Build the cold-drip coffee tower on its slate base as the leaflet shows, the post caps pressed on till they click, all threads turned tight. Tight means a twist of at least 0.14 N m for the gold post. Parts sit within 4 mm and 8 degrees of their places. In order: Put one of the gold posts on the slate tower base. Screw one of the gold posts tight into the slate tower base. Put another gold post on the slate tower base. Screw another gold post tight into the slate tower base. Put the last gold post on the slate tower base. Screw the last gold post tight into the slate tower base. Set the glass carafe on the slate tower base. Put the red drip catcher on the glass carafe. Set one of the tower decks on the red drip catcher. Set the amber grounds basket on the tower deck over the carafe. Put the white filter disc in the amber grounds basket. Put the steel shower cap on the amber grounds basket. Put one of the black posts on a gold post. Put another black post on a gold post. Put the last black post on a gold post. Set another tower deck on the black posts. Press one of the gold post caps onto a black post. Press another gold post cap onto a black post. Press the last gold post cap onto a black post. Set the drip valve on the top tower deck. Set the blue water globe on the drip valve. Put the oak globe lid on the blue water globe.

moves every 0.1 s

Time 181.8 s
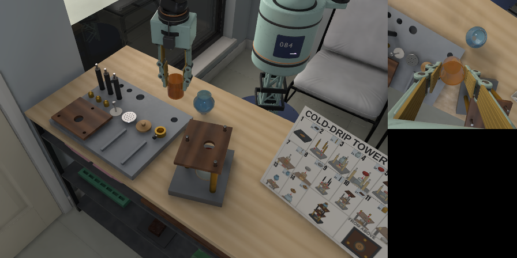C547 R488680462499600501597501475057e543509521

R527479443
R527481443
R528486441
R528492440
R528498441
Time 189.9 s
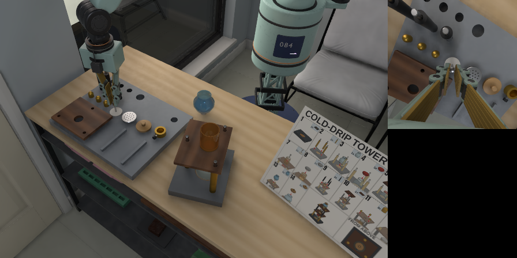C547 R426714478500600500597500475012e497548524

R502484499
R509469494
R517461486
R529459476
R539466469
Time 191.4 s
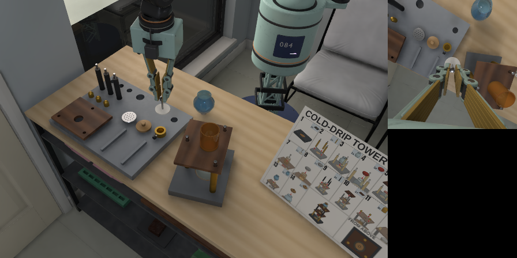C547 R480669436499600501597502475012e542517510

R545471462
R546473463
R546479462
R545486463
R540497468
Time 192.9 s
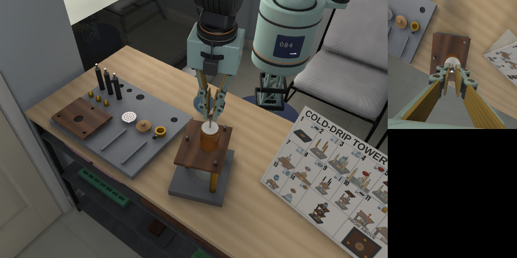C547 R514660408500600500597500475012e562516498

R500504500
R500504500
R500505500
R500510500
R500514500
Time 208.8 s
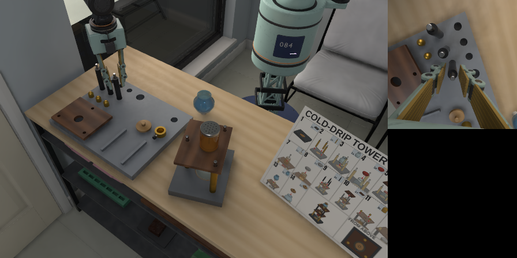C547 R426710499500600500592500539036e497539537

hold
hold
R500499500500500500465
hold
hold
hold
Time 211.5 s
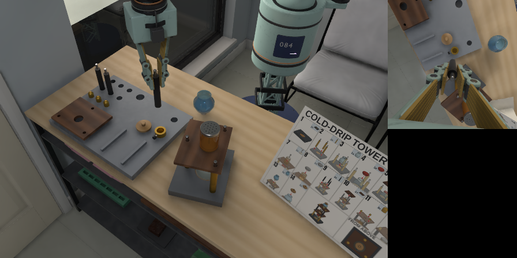C547 R476660440499600501592500539021e540513516

R539473452
R539473452
R539474452
R539476452
R539479451
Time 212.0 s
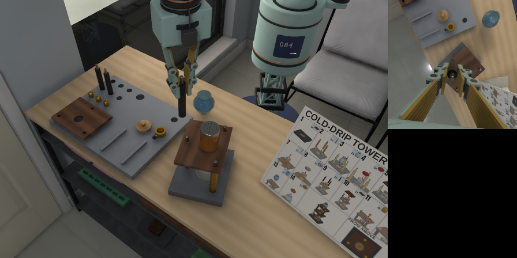C547 R496646415499600501592500539021e553513507

R540486450
R541495450
R538515454
R531533461
R521542472
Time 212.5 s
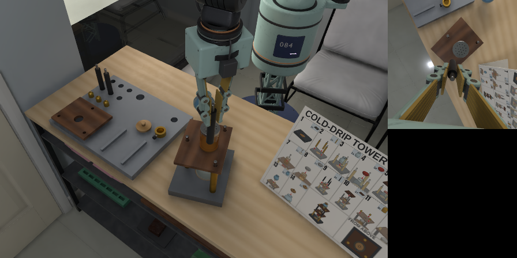C547 R515652392499600502592500539021e562522492

R513539483
R508529491
R504519495
R501508498
hold
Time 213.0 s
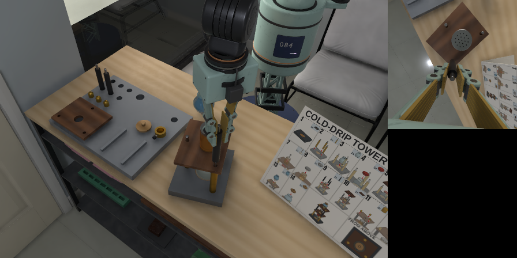C547 R518663388500600500592500539021e563528486

hold
hold
R501502500
R501503500
R500504500
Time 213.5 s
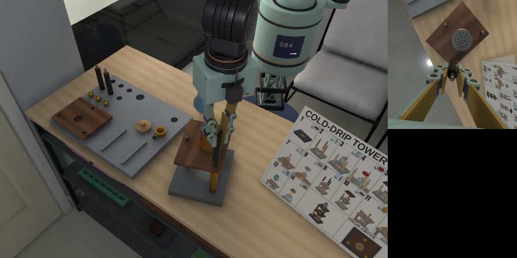C547 R519664388500600500592500539021e563528486

R500504500
R500504500
R500504500
R500503501
hold
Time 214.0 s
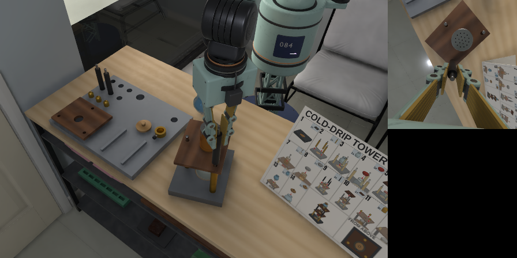C547 R518666389500600500592500539021e562529485

R500500500
hold
hold
hold
R500503500
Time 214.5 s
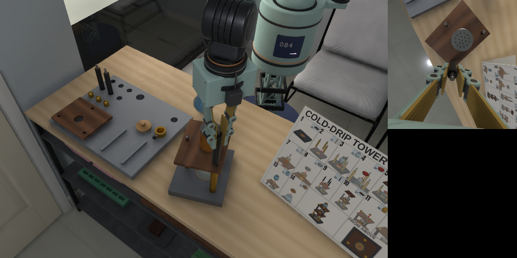C547 R518666388500600500592500539021e562529485

R500506500
R500509500
R500508500
R500506500
R500504500500500500513
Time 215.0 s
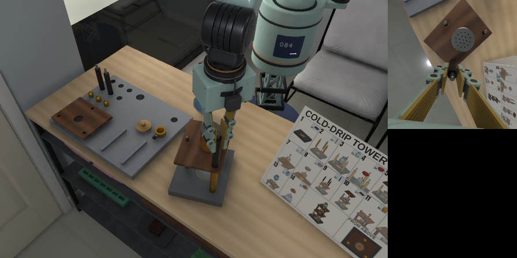C547 R518670388500600500592500539021e562531484

R500502500
hold
hold
hold
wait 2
R500492500
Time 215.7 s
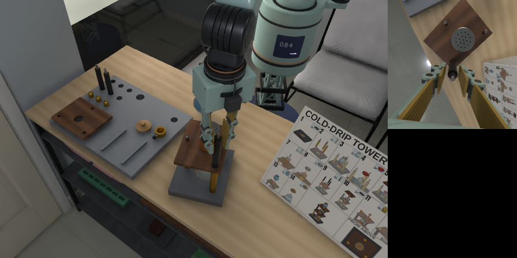C547 R518670388500600500592500539034e562531484

R500482501
R499464502
R496453505
R487454515
R478466526500500500503
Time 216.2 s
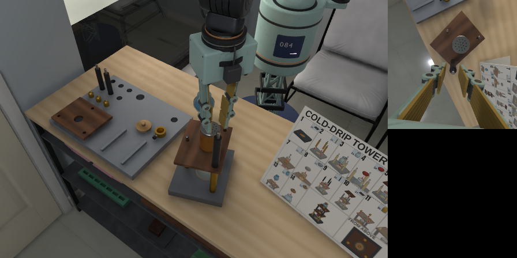C547 R515651392499600499592501539034e563523490

R467489537
R460507547
R457518550
R457519550
R458517550
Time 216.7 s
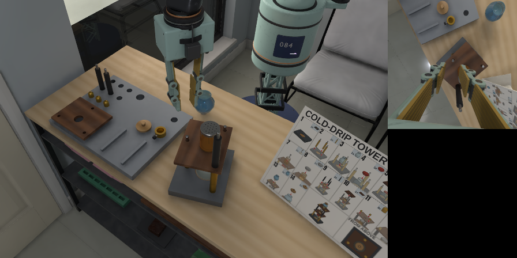C547 R494655416500600499592500539037e553516503

R457518550
R458519550
R458519549
R458518550
R457518550
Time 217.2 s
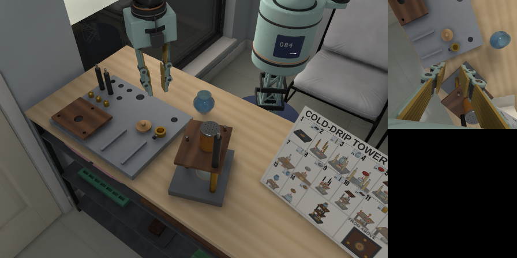C547 R472665442501600499592500539037e539515515

R458519550
R458519550
R458519550
R457518549
R458519549
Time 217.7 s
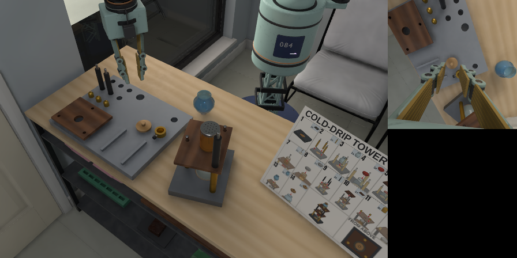C547 R449675467501600499592500539037e524519526

R458519549
R458519550
R458518550
R458519549
R459519547
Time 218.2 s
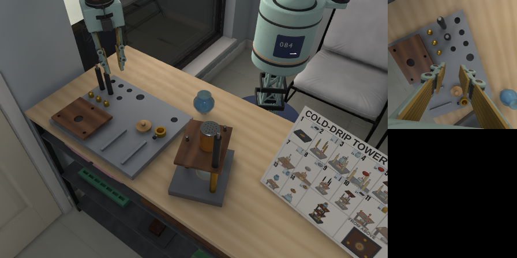C547 R427685493501600499592499539037e508525538

R464517542
R472515534
R480511522
R488507513
R495504505
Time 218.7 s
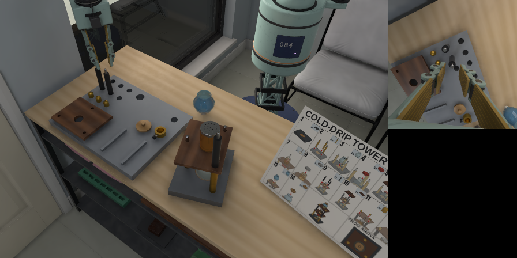C547 R416691506501600499592500539037e498532546

hold
R500500500
hold
R500501500
R500506500
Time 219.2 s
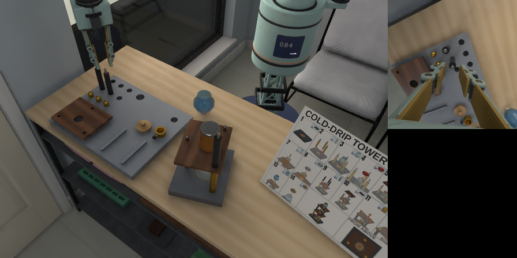C547 R415691506500600500592500539037e498532546

R500514500
R500526500
R500534500
R500535500
R500528500
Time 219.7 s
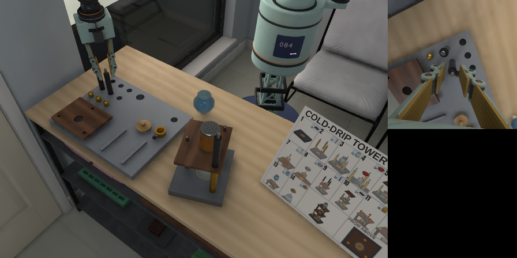C547 R415706506500600500592500539037e493539543

R500519500
R500512500
R500505500
hold
hold
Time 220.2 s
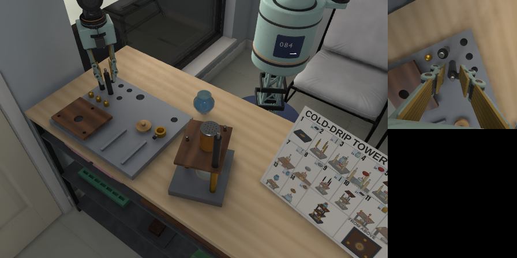C547 R415710506500600500592500539037e491542542

R500500500500500500463
hold
hold
hold
hold
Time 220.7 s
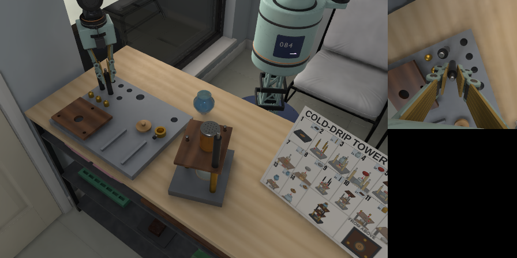C547 R415710506500600500592500539021e491542542

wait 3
R500493500
R500483499
R503467498
R507456494
R521457484
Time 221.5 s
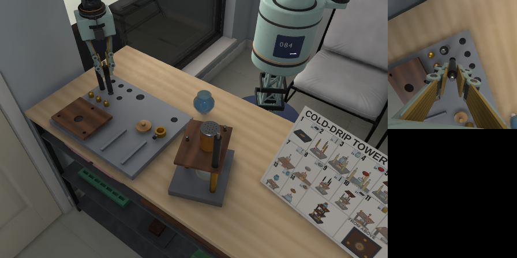C547 R417699506499600499592501539021e496535544

R535466473
R546476465
R550480462
R550482462
R550483462
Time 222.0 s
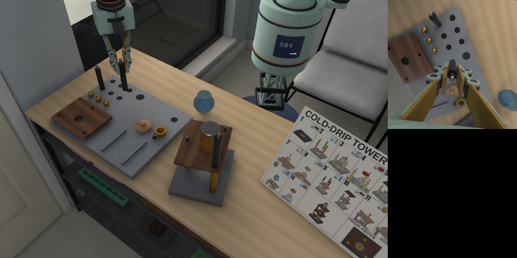C547 R439685489498600500592502539021e514521536

R550483463
R550483462
R550483462
R550483462
R550484462
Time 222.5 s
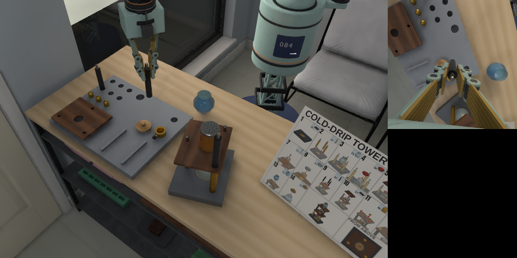C547 R465676470498600500592502539021e532512527

R550483462
R550483462
R550483462
R550483462
R550483462
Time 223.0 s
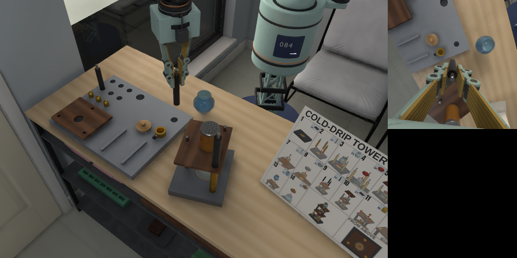C547 R491667451498600500592501539021e549506520

R550482461
R550484461
R550487462
R548490463
R541498468
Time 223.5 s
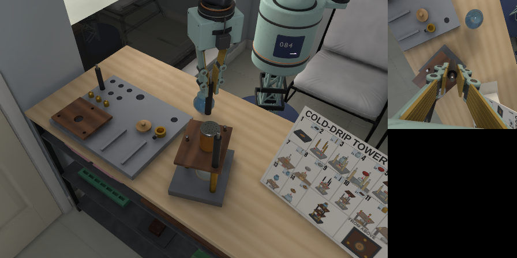C547 R517660432498600501592501539021e565504513

R533506474
R522510483
R513508490
R506504495
hold
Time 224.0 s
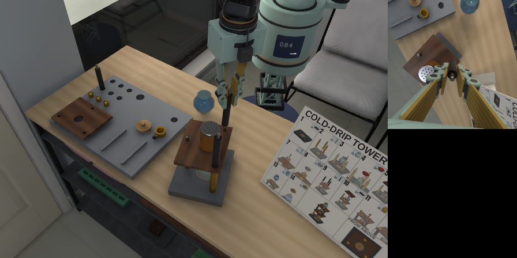C547 R527663423499600500592501539021e569506507

hold
hold
R501502500
R501504500
R501505500
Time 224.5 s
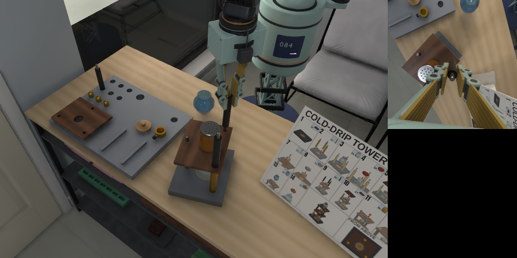C547 R528664423500600500592500539021e569506507

R500504500
R500504500
R500504499
hold
R500501500
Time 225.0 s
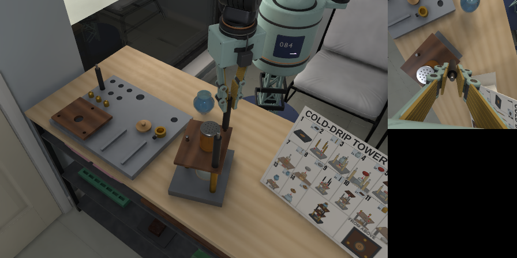C547 R528666423500600500592500539021e569507506

hold
hold
R500502500
R500506500
R500509500
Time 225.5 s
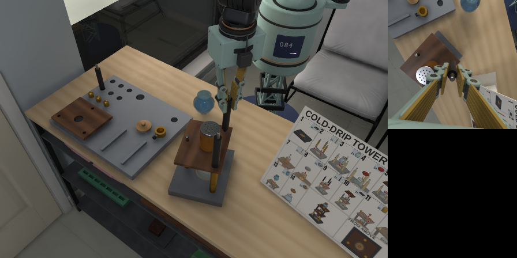C547 R528667423500600500592500539021e568508505

R500508500
R500506500
R500504500500500500513
R500503500
hold
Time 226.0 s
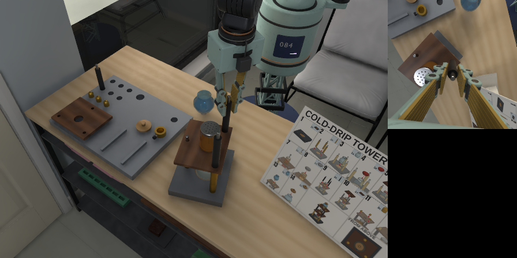C547 R528670423500600500592500539031e567509504

hold
hold
hold
hold
hold
R500492500
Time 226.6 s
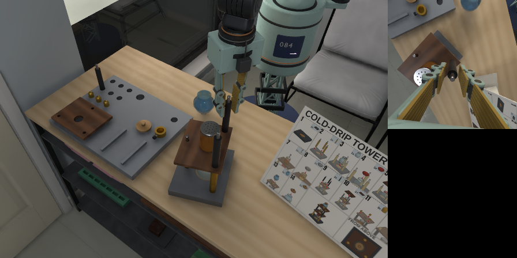C547 R528670423500600500592500539034e567509504

R500482500
R499465501
R496454503
R486454511
R475465520501500500503
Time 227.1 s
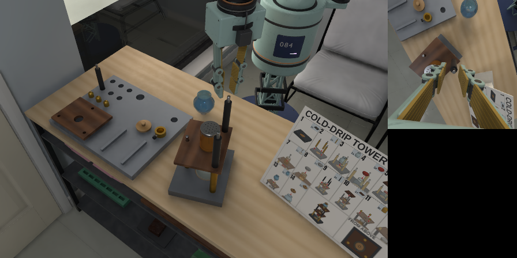C547 R524651426499600499592501539034e570502513

R462487528
R453505535
R448517539
R447520539
R449519540
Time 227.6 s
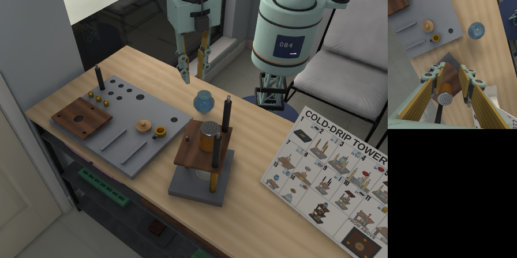C547 R499655444501600500592499539037e558501521

R449520540
R448520540
R448520539
R448519538
R449519539
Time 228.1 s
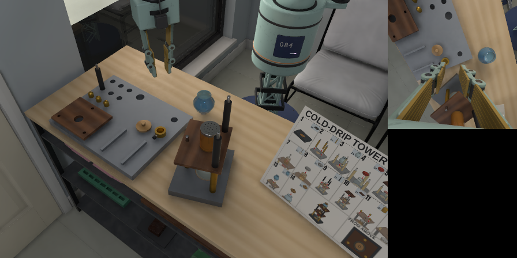C547 R473665464501600499592499539037e540506527

R449520539
R449520540
R448520539
R448519539
R449519540
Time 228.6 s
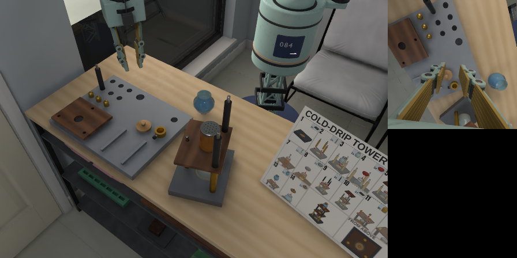C547 R446675484501600500592499539037e522515535

R448520539
R448520539
R448520539
R449520539
R451519537
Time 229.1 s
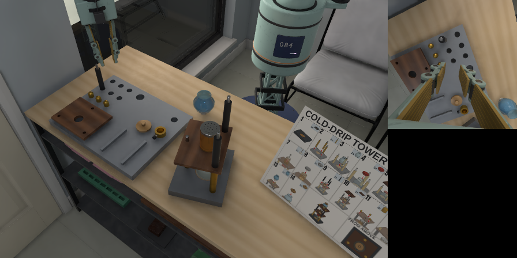C547 R419684503502600500592499539037e504526544

R457518532
R465516526
R476512518
R485508511
R493504505
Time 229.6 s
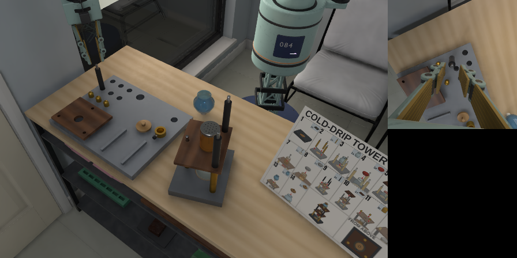C547 R405691514501600500592499539037e493536550

hold
R501500499500500501500
R501499499
hold
R500501500
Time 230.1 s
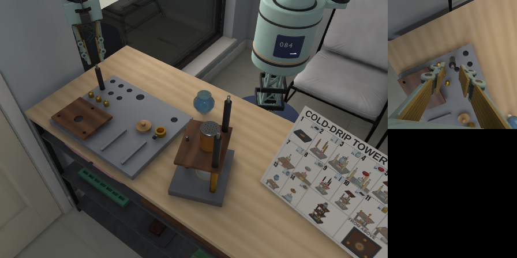C547 R405691514500600500592500539037e493536550

R500507500
R500514500
R500526500
R500534500
R500535500
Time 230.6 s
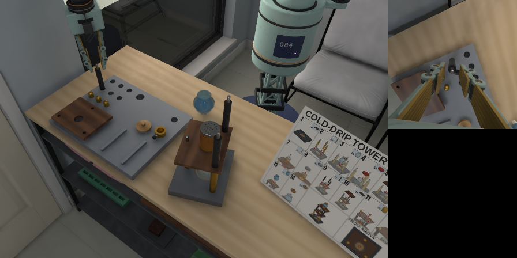C547 R405703514500600500592500539037e490541549

R500529500
R501519500
R500512500
R500505500
hold
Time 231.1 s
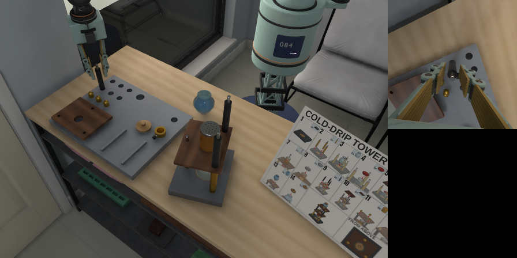C547 R405710514500600500592500539037e486546547

hold
R500500500500500500463
hold
R500500500
hold
hold
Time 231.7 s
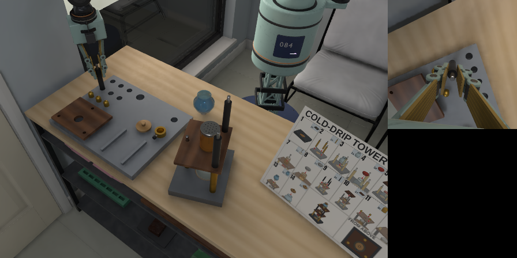C547 R405710514500600500592500539021e486546547

hold
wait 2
R500492500
R501481499
R504464496
R509454490
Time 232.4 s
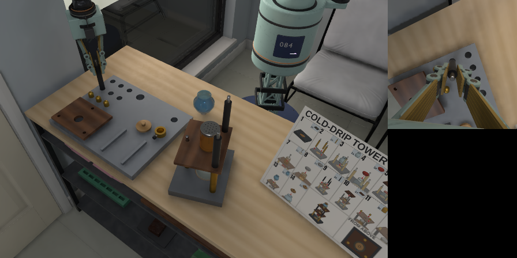C547 R406703513499600499592501539021e489541548

R522456476501501499500
R534466462501502499500
R541476452
R544480450501502499500
R544481450
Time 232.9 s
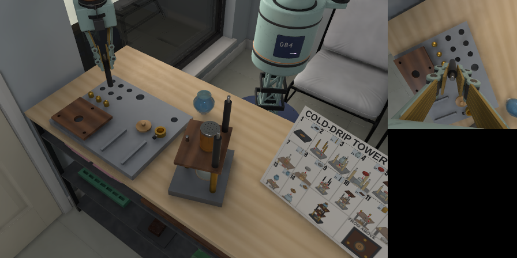C547 R423686494498600501593501537021e505528539

R544482450499502498500
R544481451
R544481450499502498500
R544481450
R544482450499501499500
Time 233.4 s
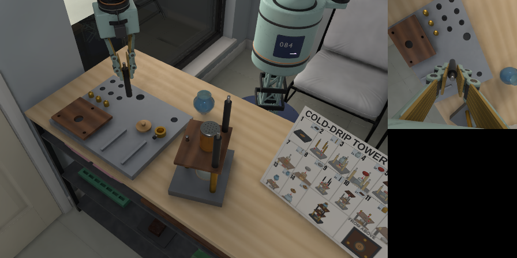C547 R446676469499600501594501533021e521520527

R543482450499502499500
R544481451
R544481450
R544481450499501499500
R544481450499502499500
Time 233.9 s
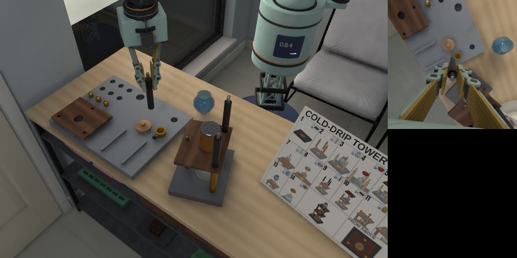C547 R469666444499600501595501531021e537516516

R544482451499502499500
R543484450499502498500
R542487452499502498500
R537497457
R531505465499501499500
